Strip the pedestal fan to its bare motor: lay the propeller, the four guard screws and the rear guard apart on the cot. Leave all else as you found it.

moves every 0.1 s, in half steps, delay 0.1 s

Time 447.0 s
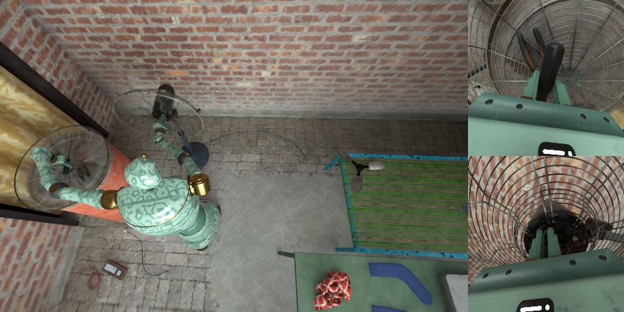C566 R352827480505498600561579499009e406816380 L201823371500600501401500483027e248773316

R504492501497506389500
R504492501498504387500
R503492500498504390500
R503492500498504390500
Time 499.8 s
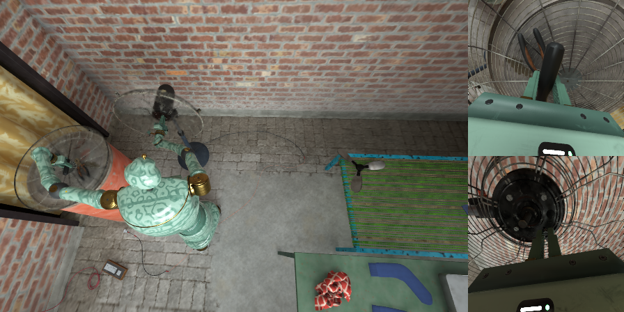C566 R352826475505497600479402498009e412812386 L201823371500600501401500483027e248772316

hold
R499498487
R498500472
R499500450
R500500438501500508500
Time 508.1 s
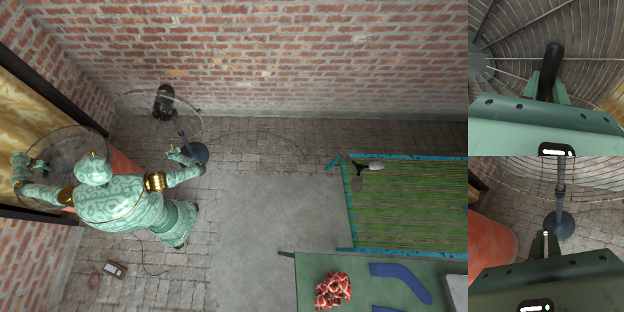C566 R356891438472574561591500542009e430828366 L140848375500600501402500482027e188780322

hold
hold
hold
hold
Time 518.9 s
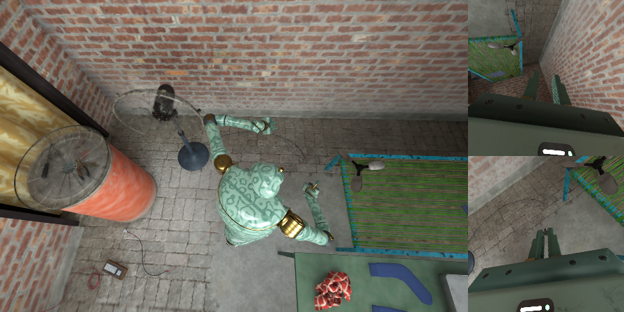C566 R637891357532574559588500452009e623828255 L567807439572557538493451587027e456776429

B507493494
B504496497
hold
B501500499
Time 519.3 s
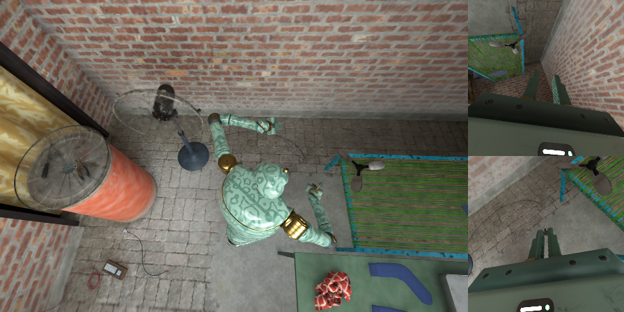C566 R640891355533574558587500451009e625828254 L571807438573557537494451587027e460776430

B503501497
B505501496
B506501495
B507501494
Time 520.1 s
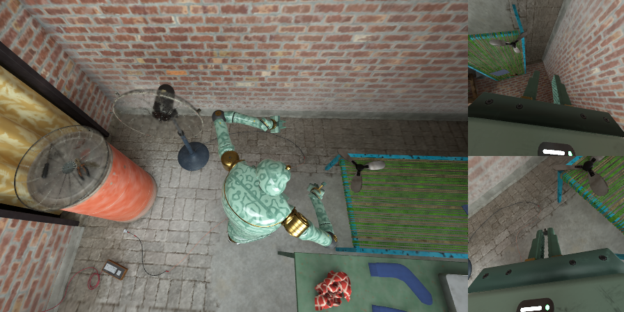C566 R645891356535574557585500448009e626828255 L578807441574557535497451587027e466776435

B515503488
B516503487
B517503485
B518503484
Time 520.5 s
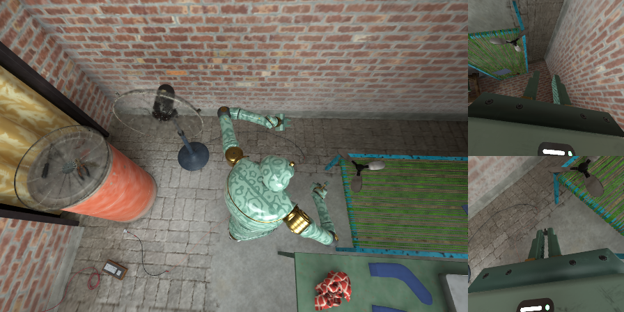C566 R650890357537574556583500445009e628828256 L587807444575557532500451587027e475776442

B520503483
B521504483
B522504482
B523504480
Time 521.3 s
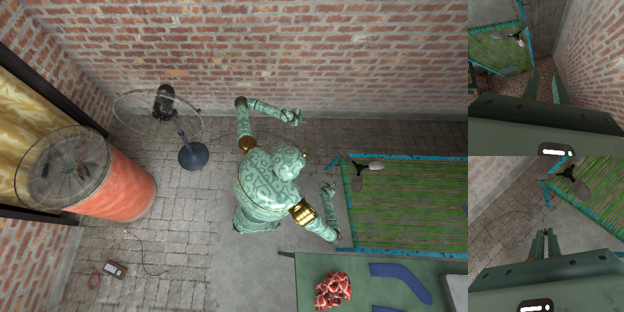C566 R669891357544574551576500435009e634828260 L617807451579557522511452587027e507776464

B528505477
B529505476
B530505475
B530505475
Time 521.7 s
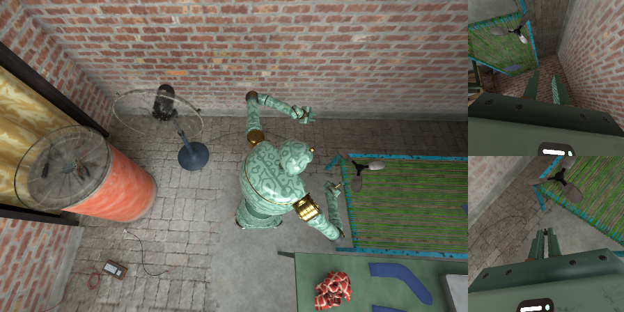C566 R680891356547574548571500430009e638828262 L635807454580557517517451586027e526776475

B530505475
B531505474
B532505473
B532505473
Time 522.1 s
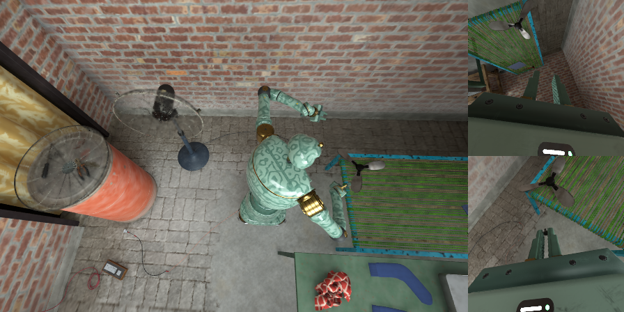C566 R691890354551574544565500424009e643828263 L655807455581557510524451584027e547776485

B532505473
B533506473
B532506473
B532506473
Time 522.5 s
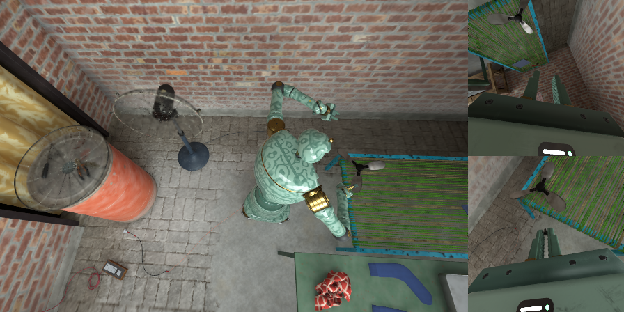C566 R703891351554574539559500419009e647828265 L675807455582557504530452582027e570776493

B533505472
B533505473
B532505473
B532506473
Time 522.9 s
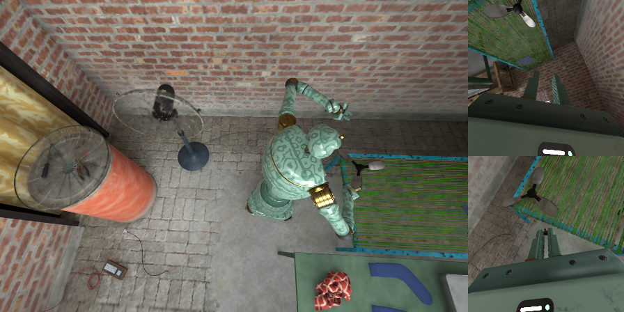C566 R714891347557574535553500415009e651828265 L693807453582557498536451580027e589776498

B532506473
B531505474
B531505475
B531505475
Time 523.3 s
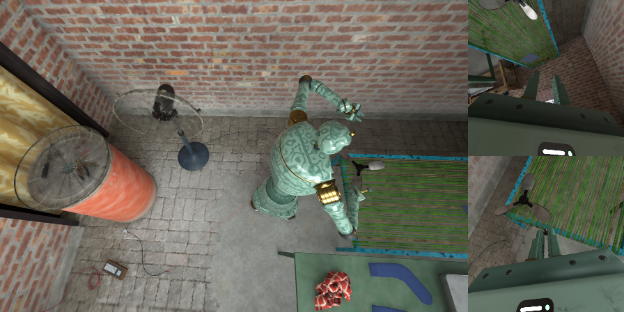C566 R726890342560574530545500411009e657828266 L715807449581557490543451576027e618776504

B530505475
B529505475
L498498499 B528505476
B527505477
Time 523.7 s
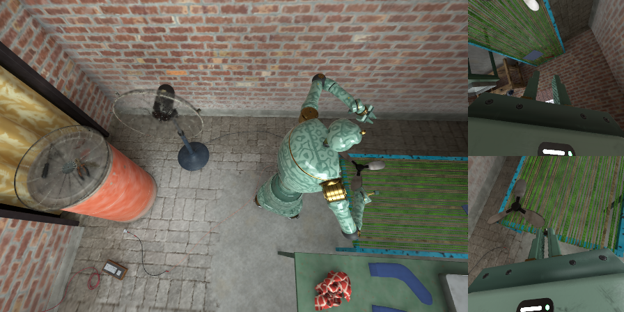C566 R736891337562574525538500407009e661828266 L733807444580557484549451572027e640776506

B527505478
B526504478
B525504479
B524504480
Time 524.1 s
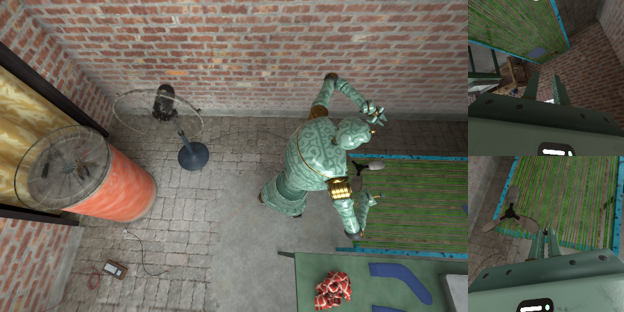C566 R744891331564574521532500405009e665828266 L749807439579557479554452569027e660776507

B523504481
B522504482
B520504483
B519504483
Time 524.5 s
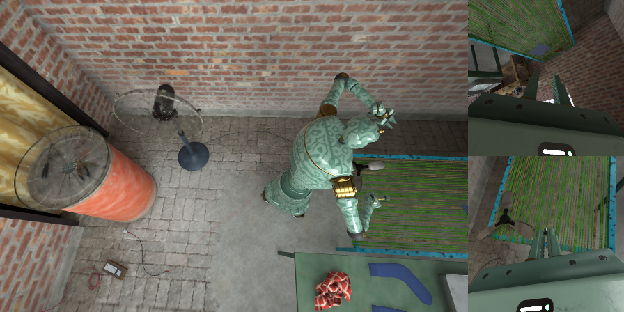C566 R751891327565574518526500404009e668828266 L761807433578557474557452566027e677776506

B518503484
B517503486
B516503488
B514502489
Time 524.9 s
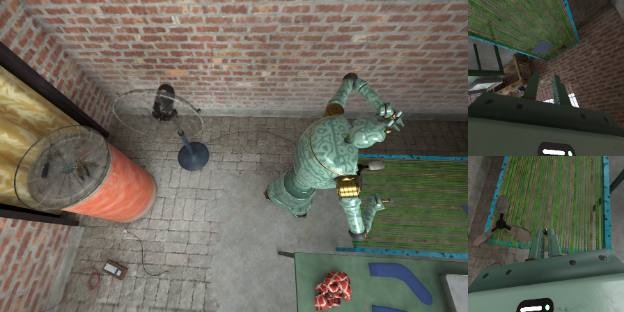C566 R756891322565574515522500402009e671828265 L771807429577557471560451563027e690776505

B512502489
B511502490
B510502492
B508502493
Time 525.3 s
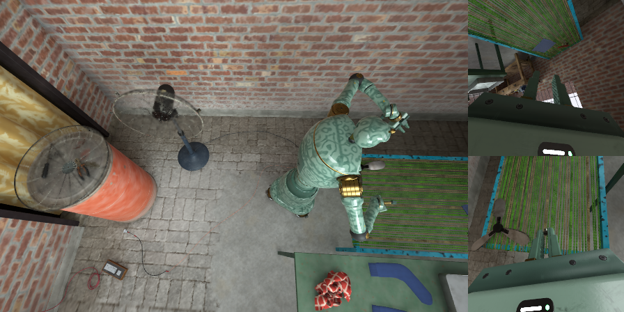C566 R759891319566574513519500402009e673828265 L777807425576557469562451562027e699776504

B507501494
B505501496
B504501497
hold
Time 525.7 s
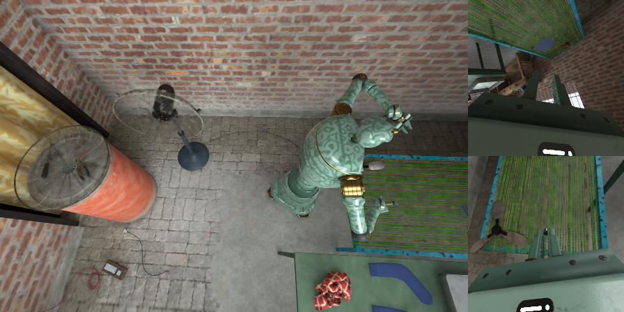C566 R761891318566574512518500402009e673828265 L780807424575557468563451561027e702776504

hold
hold
hold
R500504500 L500504500
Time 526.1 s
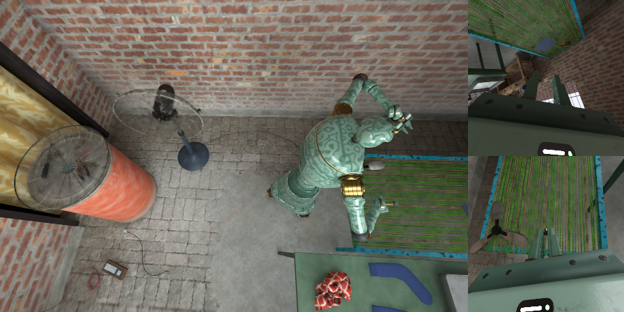C566 R761890318566574512518500402009e673828265 L780807424575557468563451561027e703776504

R500514500e505508496 L500514500e503526500
R497524500e509518494 L500524500e504546501
R497534500e509530491 L500536500e506556502
R502542501e509538494 L501542498500500500500e506558502
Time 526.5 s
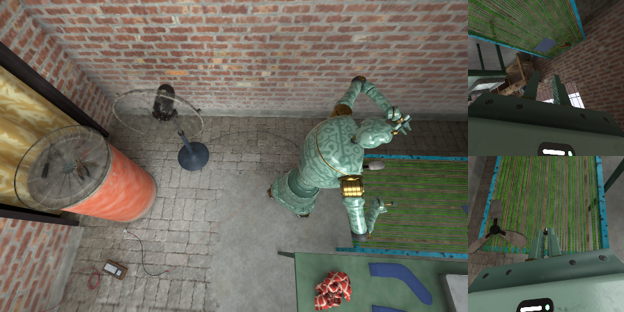C566 R761895318566574512518500402009e674830264 L781811424575557468563451561027e704781504

R500552500e510542497 L500552500e506564502
R500552500e507542498 L500554500e506562502
R500546500502500501500e507542498 L500546500e506556502
R500540500e506540495 L500540500499500502500e506552502
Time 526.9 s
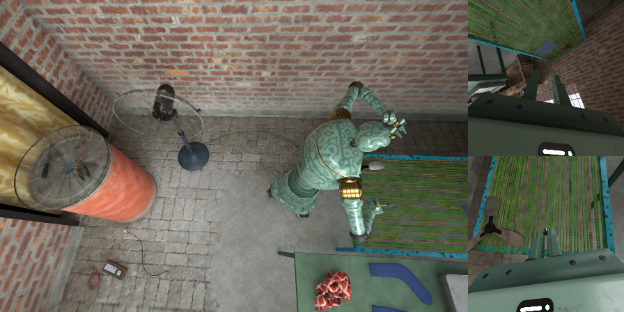C566 R761906318566574512518500402009e676839263 L781823424575558468563451561027e705794504

R498540499e506540495 L498540499e506550502
R498538499e506540495 L498540499e506548502
R499540502e506540495 L500540500e506548502
R499538502e508540496 L500538500e508548503
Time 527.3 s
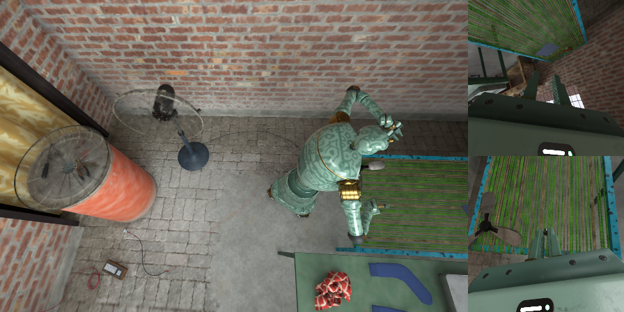C566 R761915318566575512518501402009e677848262 L781832424575558468563452561027e706805505

R500540500e506540495 L500538500e508548503
R500540500e506542495 L500540500e508548503
R500540500e506542495 L500540500e508550503
R498542499e506542495 L498544499e508552503
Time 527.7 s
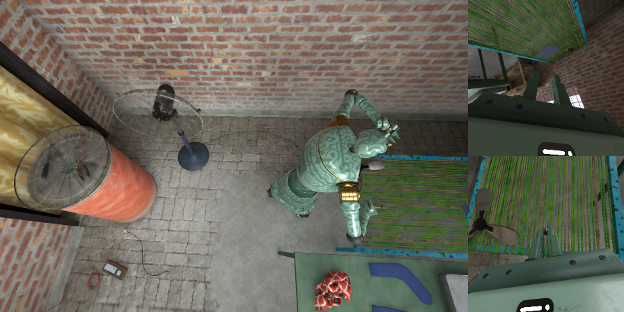C566 R761925318565575512518500402009e679859261 L781842424575558468563452561027e708819505

R500540500e506542495 L498540499e508550503
R500538500e506542495 L498536499e508548503
R500538500e506542495 L499538502e508548503
R500540500e506542495 L499540502e508550503
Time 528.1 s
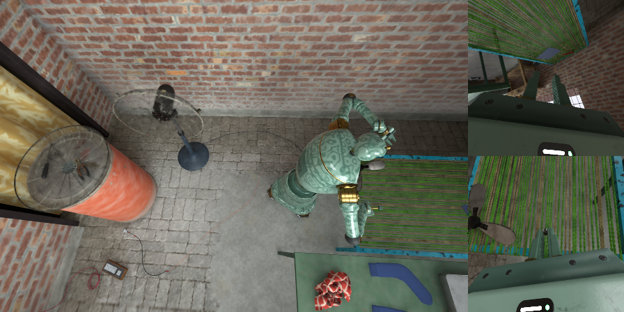C566 R761934318565575512518501402009e680868260 L781851424575558468563452561027e710829506

R500536500e507540493 L498536499e508550503
R500528500e507536490 L498528499e509546501
R500518500e506528492 L497518500e508536503
R500506500498500499500e504514495 L497506500500500497500e502522501
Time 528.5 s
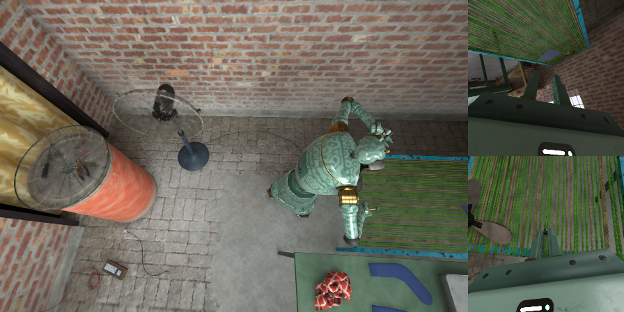C566 R761941318565575512518500402009e682876258 L781857424575558468563452561027e712839506

hold
hold
hold
hold
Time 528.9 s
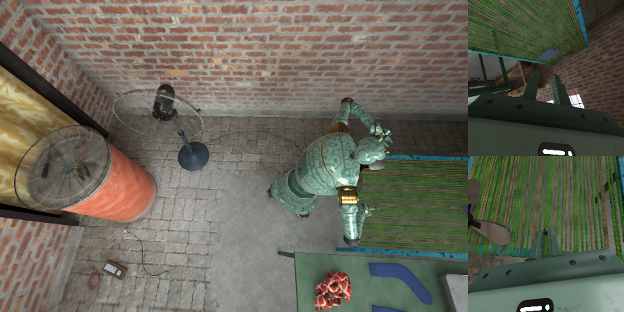C566 R761940318566574512518500402009e682876258 L780857424576557468563451561027e711840507

R509526481500504503500
R516552465500510507500
R521564458500512510500
R519562457500512510500
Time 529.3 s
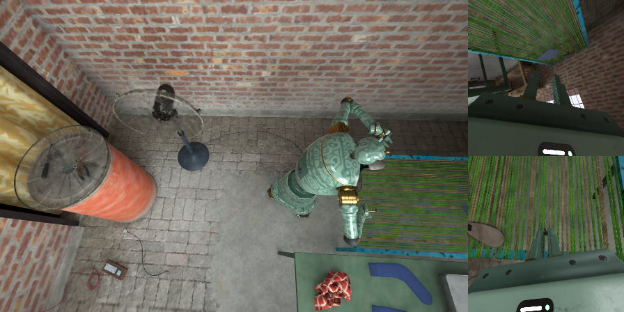C566 R764950312563577508512501401009e684878260 L781857424575557468563451561027e711840507

R517560456499512509500
R519560457499512509500
R519560457499512509500
R519560457499512509500
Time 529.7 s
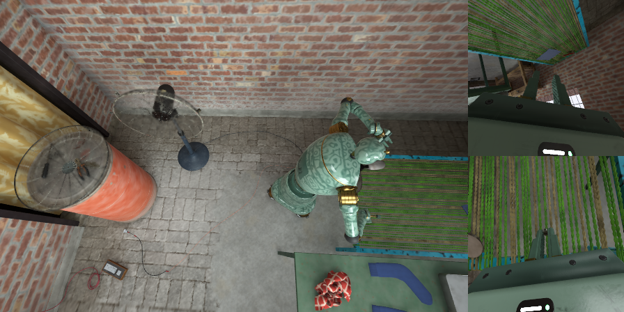C566 R769963303558581502503501400009e687881263 L781857424575557468563451561027e711840507

R519560457499512509500
R517556460499512509500
R510534475
R501510491500502503500
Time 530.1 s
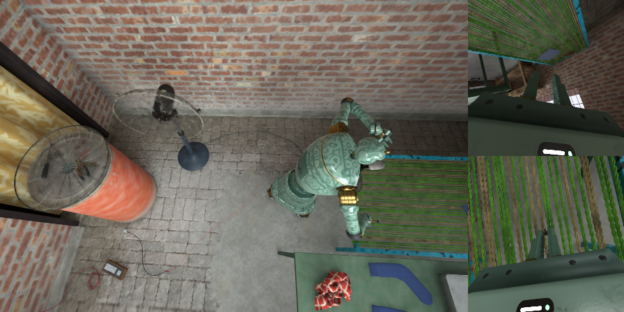C566 R772974295554584498496500400009e692883268 L781857424575557468563451561027e711840507

hold
hold
hold
R498508499498500489500
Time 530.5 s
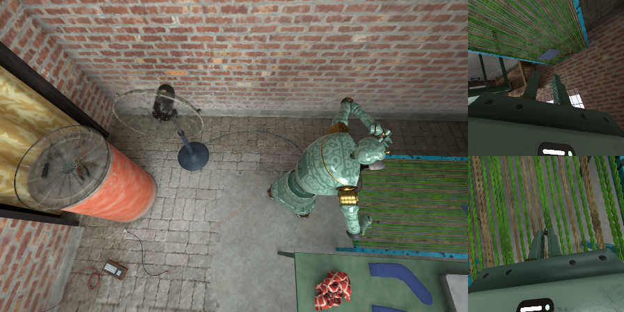C566 R772974295553585498495500400009e692883268 L781857424575557468563451561027e711840507

R498518499498500479500
R497522500500500476500
R496520499499500474500
R496520499499498474500
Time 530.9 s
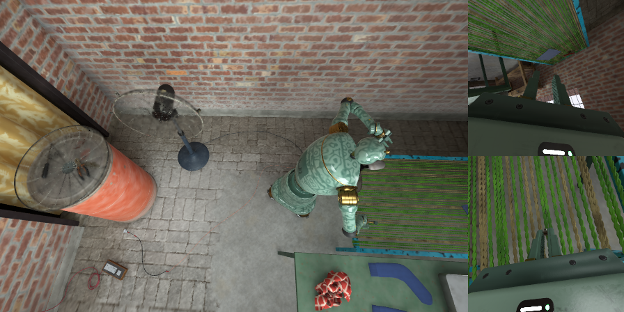C566 R772978294566575497495500400009e685890274 L781857424575557468563451561027e711840507

R494520498499498477500
R494514498501500486500
hold
hold
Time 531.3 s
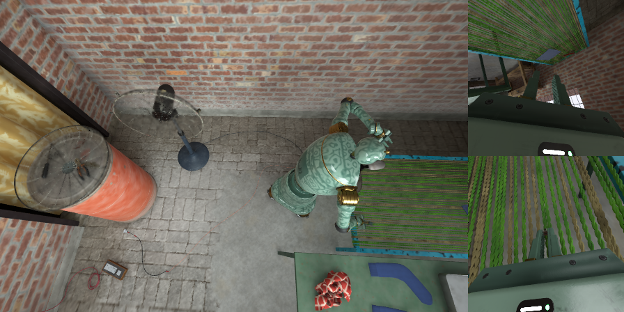C566 R772981294574567497496501400009e680895280 L781857424575557468563451561027e711840507

hold
R499506502
R499512502
R499510502
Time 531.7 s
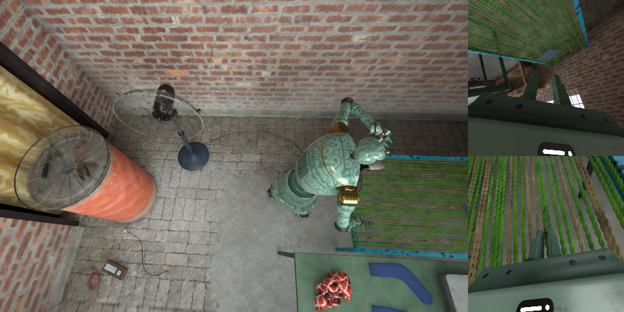C566 R771983294574567497496501400009e679896282 L781857424575557468563451561027e711840507

hold
hold
R499502494
R499502492
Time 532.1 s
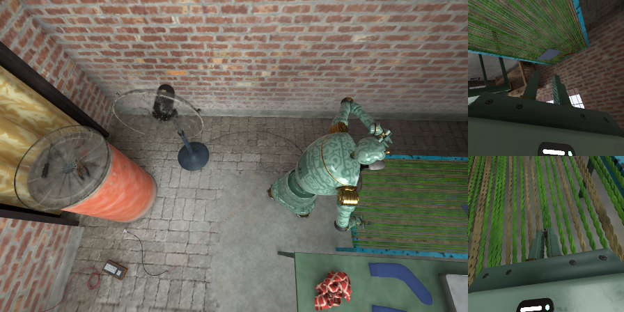C566 R771983294575566497496501400009e679897282 L781857424575557468563451561027e711840507

R499504492
R499506494
hold
hold
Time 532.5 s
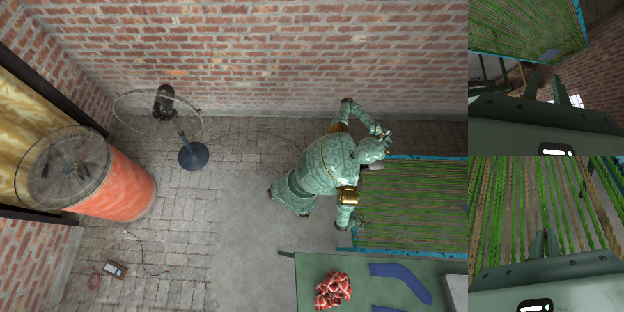C566 R771983293575566498496501400009e679897282 L780857424576557468563451561027e711840507

hold
R501502496
R501500496
hold
hold
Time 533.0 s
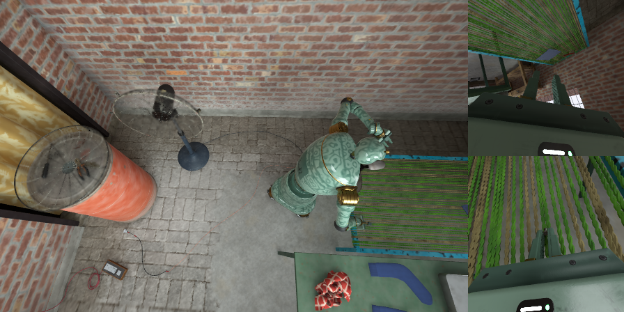C566 R771983293575567497496501400009e679896282 L781857424575557468563451561027e711840507

hold
R501500498500500500515
hold
hold
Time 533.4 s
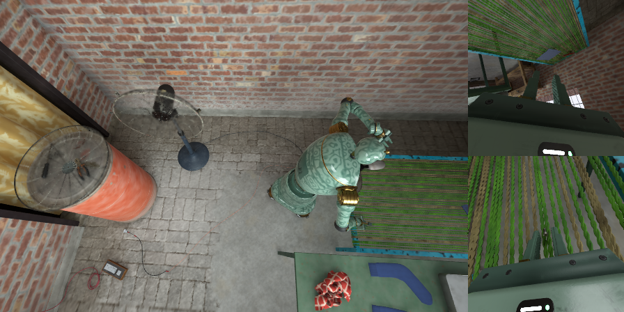C566 R771983293575567497496501400024e679896282 L781857424575557468563451561027e711840507

hold
hold
hold
hold
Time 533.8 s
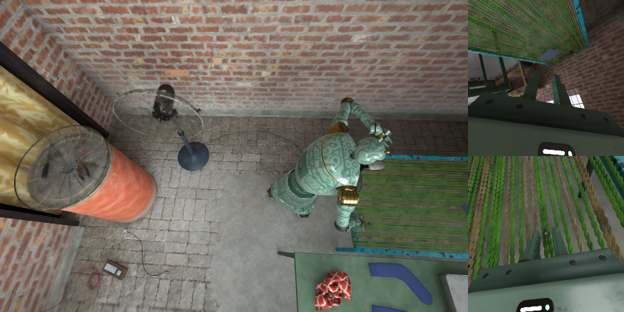C566 R771983293575567497496501400024e679896282 L781857424575557468563451561027e711840507

hold
R497496500
R493480500
R487460501498500499500
R484444501
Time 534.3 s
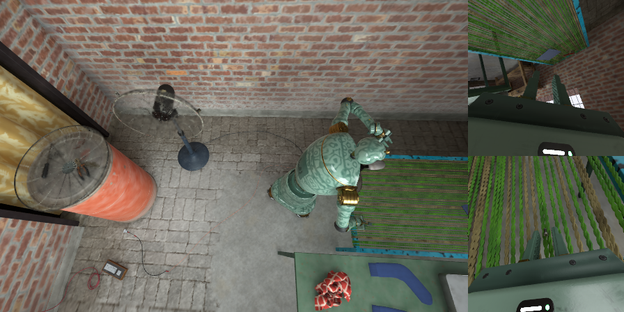C566 R771981293574567497496501400024e679895280 L781857424575557468563451561027e711840507

R488430499
R493416500
R494414501
R497444500
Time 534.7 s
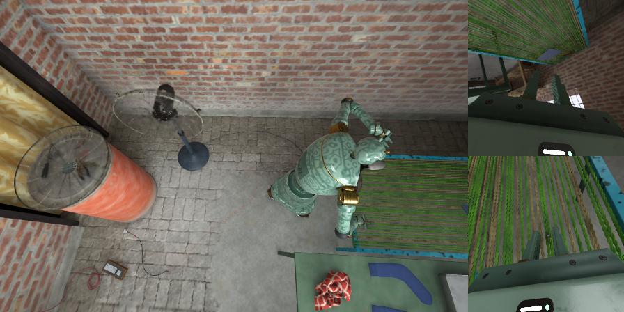C566 R768964293574567497496500400024e674885265 L781857424575557468563451561027e711840507

hold
R502498501
hold
hold
hold
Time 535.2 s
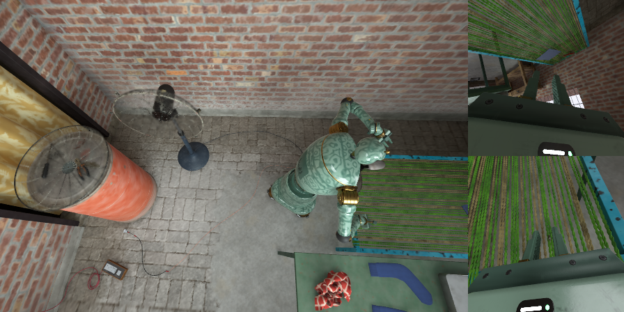C566 R768960293574567497496500400024e674884263 L781857424575557468563451561027e711840507

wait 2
R500496500 L499496502
R500488500e499492502 L497486500e498496499
R501474498e498478503 L497474500e495488496
R500464500e499466504 L497464500e494476495
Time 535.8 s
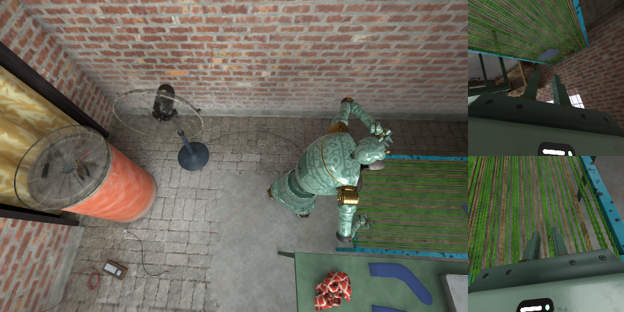C566 R768957293575567497496500400024e674882263 L780854424575557468563451561027e711839506

R500456500501502498500e500458503 L497456500e492468494
R500448500e501452498 L498448499e495464494
R500446500500500500500e500450497 L498448499501500498500e495462494
R500454500e499454502 L498454499e492462494
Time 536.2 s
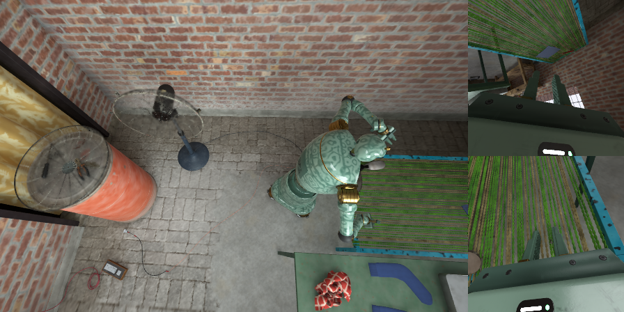C566 R768946293575566497495500400024e673872263 L780843424576557468563451561027e710831505

R500456500e500454503 L499456502500500500500e491462496
R499456502e500456503 L498456499e491462496
R498456499e498456503 L498456499e494462495
R500460500e499458504 L500460500e491464496
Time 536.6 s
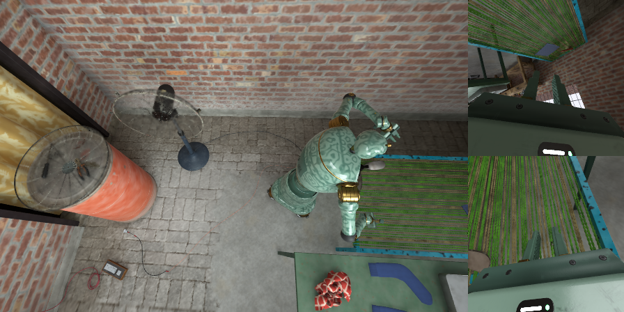C566 R768937293575566497495500400024e673862264 L780834424576557468563451561027e708823504

R500460500e501458506 L499460502e492464497
R500460500e499458504 L500462500e492464497
R498460499e499458504 L498460499e494464495
R498460499e499456504 L498458499e494462495
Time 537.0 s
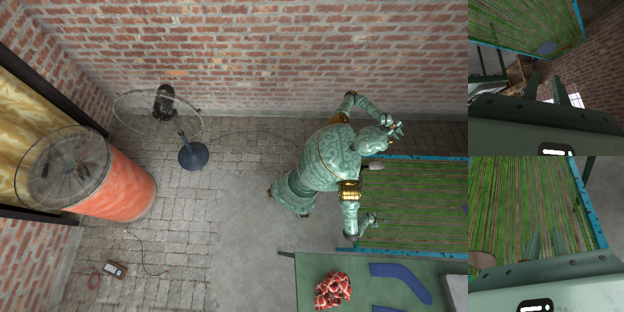C566 R768929293575566497496500400024e673855265 L780827424576557468563451561027e707817503

R497460500e499456504 L500458500e494462495
R499458502e500456503 L500460500e494462495
R500460500e502458504 L500462500e494464495
R500460500e500458503 L500460500e494464495
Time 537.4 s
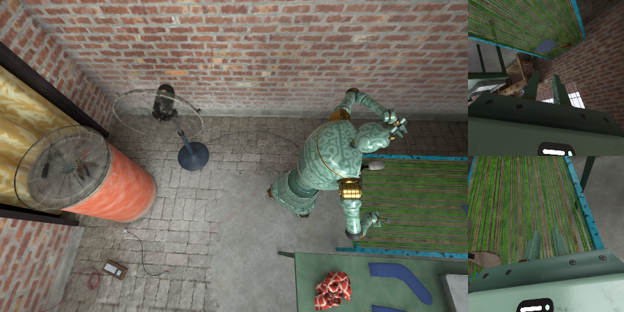C566 R768920293575566497495500400024e673846266 L780818424576557468563451561027e706808502

R500460500e500458503 L500460500e495464496
R498462499e501458506 L500462500e495464496
R497468500e501460508 L500468500e494466495
R497476500499500502500e502466511 L500476500e492470497
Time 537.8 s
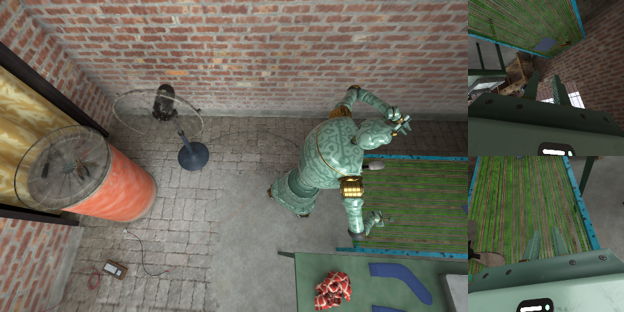C566 R768912293575566497495500400024e673836267 L781809424576557468563451561027e704801501

R498486499e502478507 L499486502499500502500e495484496
hold
R499500502
hold
